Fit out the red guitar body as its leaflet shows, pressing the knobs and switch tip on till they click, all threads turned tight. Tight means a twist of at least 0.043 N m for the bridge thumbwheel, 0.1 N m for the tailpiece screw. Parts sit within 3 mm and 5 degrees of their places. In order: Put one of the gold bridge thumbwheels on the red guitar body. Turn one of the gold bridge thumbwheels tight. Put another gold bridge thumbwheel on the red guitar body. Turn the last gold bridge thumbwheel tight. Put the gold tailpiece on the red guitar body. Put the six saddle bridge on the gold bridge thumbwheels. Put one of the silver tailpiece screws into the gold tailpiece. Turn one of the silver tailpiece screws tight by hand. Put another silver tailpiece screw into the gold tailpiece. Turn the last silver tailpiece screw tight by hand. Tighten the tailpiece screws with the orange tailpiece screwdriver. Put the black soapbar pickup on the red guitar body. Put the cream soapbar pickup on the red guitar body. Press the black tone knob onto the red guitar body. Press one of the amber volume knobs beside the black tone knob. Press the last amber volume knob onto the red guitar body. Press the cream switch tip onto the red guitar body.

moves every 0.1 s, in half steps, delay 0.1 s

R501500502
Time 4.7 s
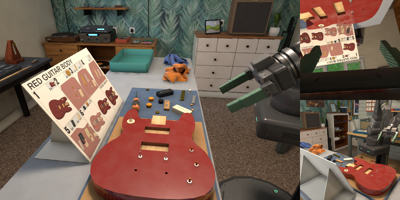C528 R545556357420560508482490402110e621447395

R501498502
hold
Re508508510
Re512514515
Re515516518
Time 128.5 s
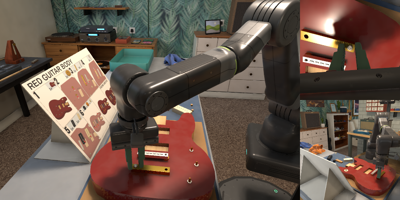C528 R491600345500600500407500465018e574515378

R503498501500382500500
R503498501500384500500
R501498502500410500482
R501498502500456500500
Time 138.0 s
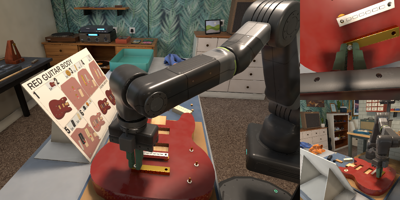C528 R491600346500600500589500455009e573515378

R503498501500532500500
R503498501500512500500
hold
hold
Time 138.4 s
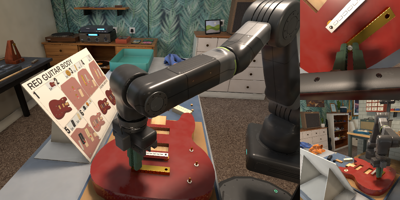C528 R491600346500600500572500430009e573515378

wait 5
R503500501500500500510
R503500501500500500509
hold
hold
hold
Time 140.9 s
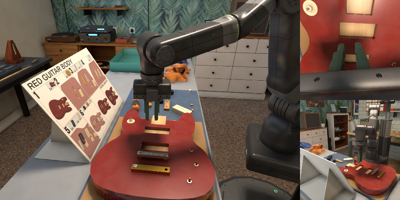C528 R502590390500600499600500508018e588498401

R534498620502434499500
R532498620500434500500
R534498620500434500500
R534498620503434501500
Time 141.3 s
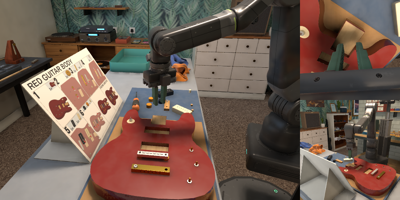C528 R509590416500600499583500555022e594494411

R532502614503436501500
R532508608502440499500
R528520598502446499500
R524532587502452499503
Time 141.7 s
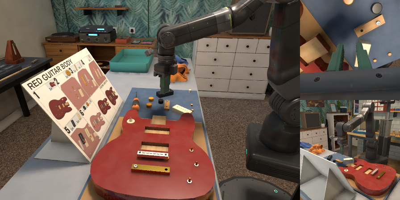C528 R516591441500600499548501588022e597493420

R516544564502464499500
R511550538502478499500
R506540517502488499500
R502524506
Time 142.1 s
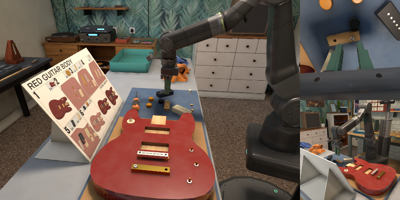C528 R520600456500600500523500597025e594495425

R503512501
hold
hold
hold
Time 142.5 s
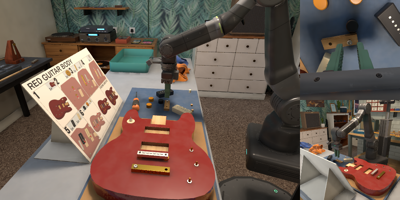C528 R520604457500600500521500598025e592496426

hold
R502512499
R502526499
R502530499
R502524499
hold
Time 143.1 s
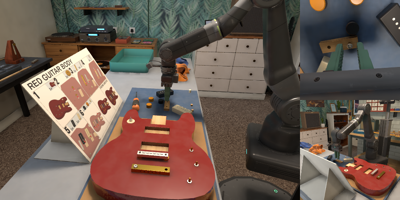C528 R520608457500600500521500598025e589497426

R502502499
hold
R502500499498500501475
hold
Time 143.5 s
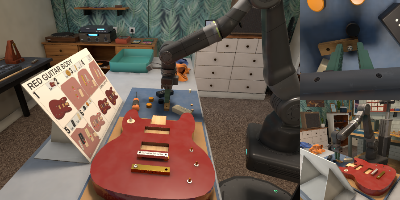C528 R520610457500600500521500598025e589497426

hold
hold
hold
hold
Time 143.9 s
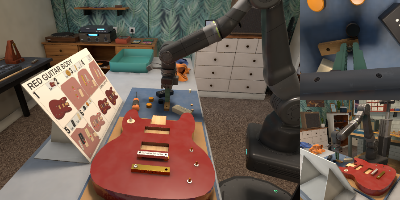C528 R520610457500600500521500598010e589497427

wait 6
R502484499
R501466497
R501440491501494502500
R500420481500482500500
R498416454500456500500
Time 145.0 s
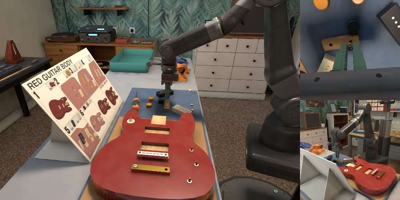C528 R520603456500600500519500598010e593495425

R496426423500428500500
R492448401502408499500
R492474393500398500500
R493490390499396498500
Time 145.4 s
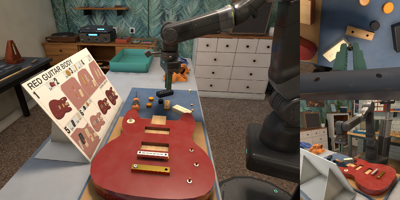C528 R519588441500600501470499595010e601492419

R493496390500396500500
R493498390498396501500
R493500390498396501500
R493500390498394501500
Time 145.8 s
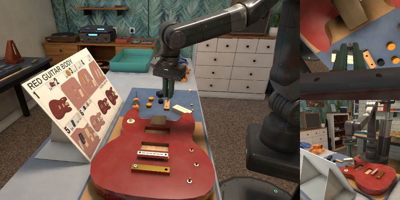C528 R517586416500600501411500545010e602491412

R491500391500394500500
R491500391500396500500
R493500390497396499500
R494500392497396499500
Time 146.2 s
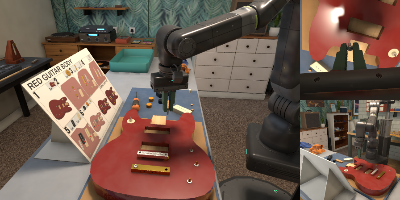C528 R515587392500600501406500466010e600493404

R492500393498396501500
R492500393498396501500
R494500392498396501500
R494506398500402500500
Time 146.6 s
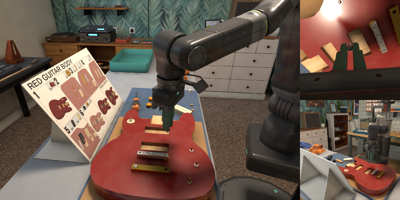C528 R513587368500600501458500409010e596496394

R494512406500410500500
R495522425498426501500
R496528446498446501500
R498526471498470501500
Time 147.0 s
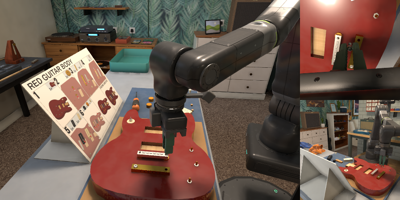C528 R511590347500600501524501403010e591501384

R500520489498488501500
R502508499500496500500
hold
hold
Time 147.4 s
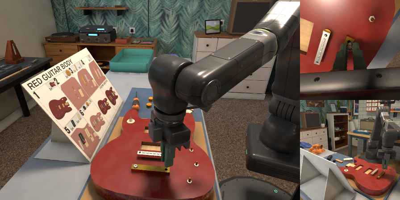C528 R511594343500600500538500408010e589503381

hold
hold
R501498504
hold
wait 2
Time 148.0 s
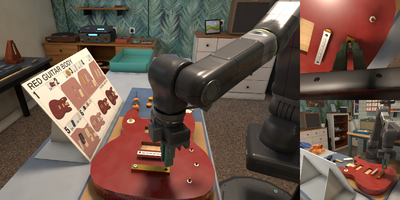C528 R511594343500600501538501408010e589503381

R503502501
R503506501
R503508501
R503508501
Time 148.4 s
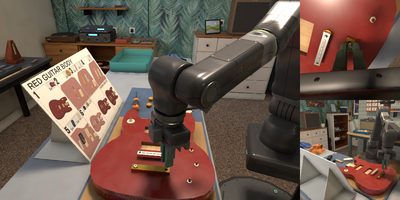C528 R511595343500600501538501408010e589503381

R503508501
R501508502
R501508502
R503508501
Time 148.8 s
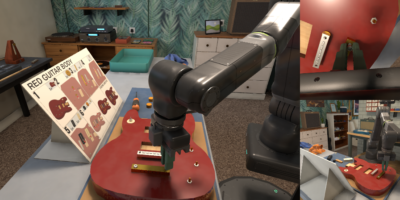C528 R511598343500600501538501408010e588504381

R503508501
R503508501
R501510502
R501510502
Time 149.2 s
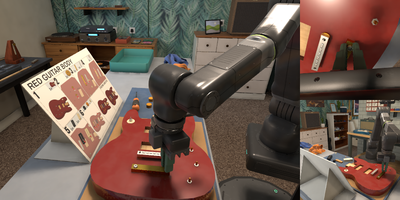C528 R511600343500600501538501408010e588504380

R503506501
R503498501
hold
hold
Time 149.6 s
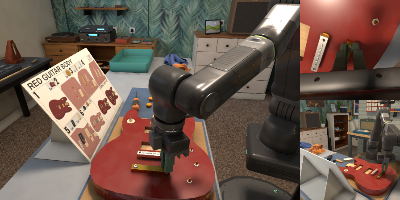C528 R511600343500600501538501408010e588504380

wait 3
R503498501498550501500
R503498501498600501500
R503498501500616500500
R503498501500616500500
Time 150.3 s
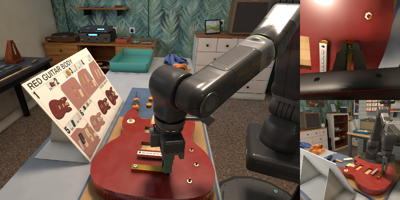C528 R511600343499600500502500400010e588504380

R503498501500616500500
R503498501500616500500
R503498501500616500500
R503498501500618500500
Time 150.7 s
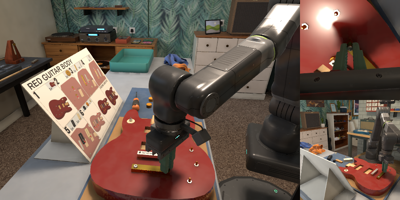C528 R511600343499600500424500435010e588504380

R501498502500618500500
R501498502498616501500
R501498502498616501500
R501498502500618500500
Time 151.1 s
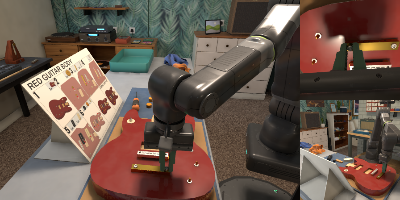C528 R511600343500600500402500518010e588504380

R501498502500618500500
R501498502500618500500
R501498502500616500500
R501498502500616500500
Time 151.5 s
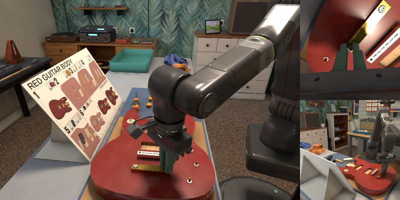C528 R511600343500600500453500588010e587504380

R501498502500618500500
R501498502500618500500
R501498502501616502500
R503498501501616502500
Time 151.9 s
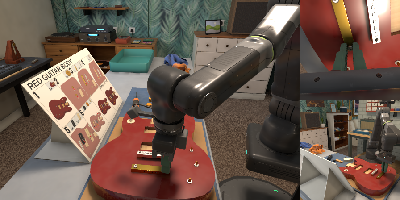C528 R511600343501600500539500592010e587505380

R503498501499618503500
R503498501498618501500
R503498501500616500500
R503498501500616500500
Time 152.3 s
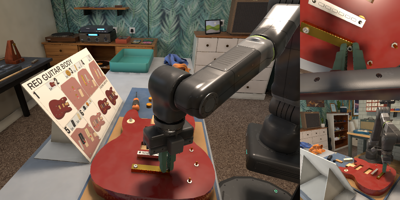C528 R511600343500600500596500528010e588504380

R503498501500616500500
R503498501500608500500
R503498501500568500500
R503498501500524500500
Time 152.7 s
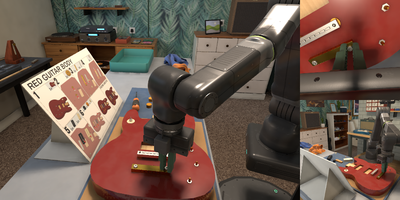C528 R511600343500600500584500446010e587504380

hold
hold
R503498501500500500510
R503498501500500500508
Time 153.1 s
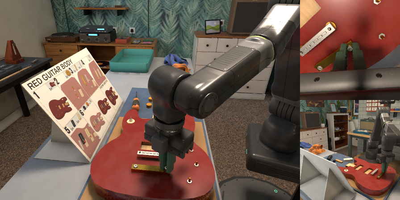C528 R511600343500600500578500437010e588504380

hold
hold
R501498502500492500500
R501498502500452500500
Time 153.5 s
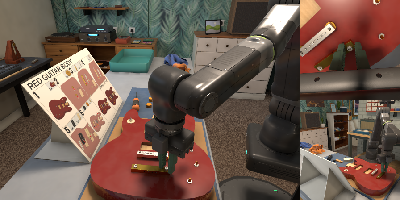C528 R511600343500600500578500438018e588504380

R500498500500406500500
R500498500500386500500
R503498501498384501500
R503498501498382501500
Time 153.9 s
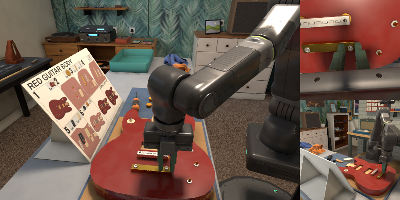C528 R511600343500600500600500502018e587505380

R503498501500382500500
R501500502500382500500
R501500502500384500500
R503498501500384500500
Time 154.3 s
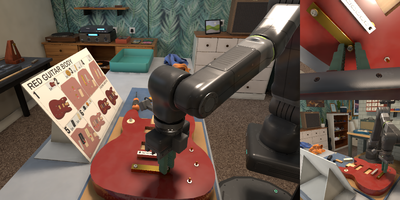C528 R511600343500600500561500579018e588504380

R503498501500382500500
R503498501500382500500
R501498502500382500500
R501498502500382500500
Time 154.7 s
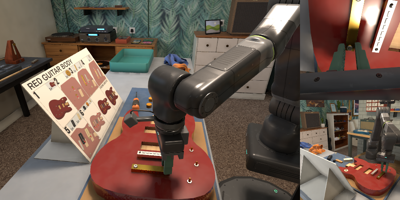C528 R511600343500600500477500597018e588504380

R503498501500384500500
R503498501500384500500
R503498501500382500500
R501500502501382502500
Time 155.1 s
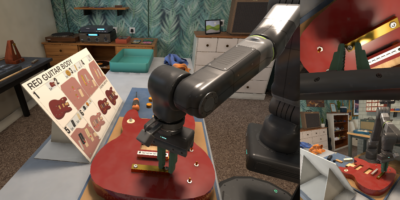C528 R511600343500600500410500543018e588504380

R500498500501382502500
R502498499500382500500
R503498501500384500500
R501498502500384500500
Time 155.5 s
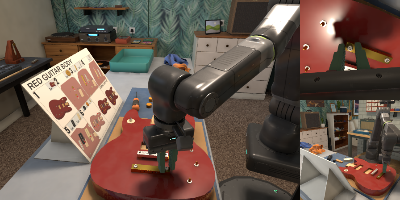C528 R511600343500600500410500456018e588504380

R501498502500382500500
R503500501500382500500
R503498501500392500482
R503498501500432500500
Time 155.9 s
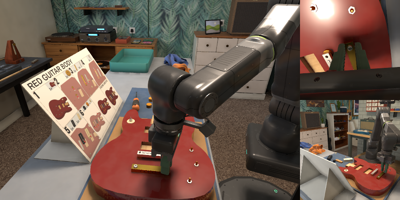C528 R511600343500600500477500403018e587504380

hold
hold
R501498502500508500500
R501498502500550500500
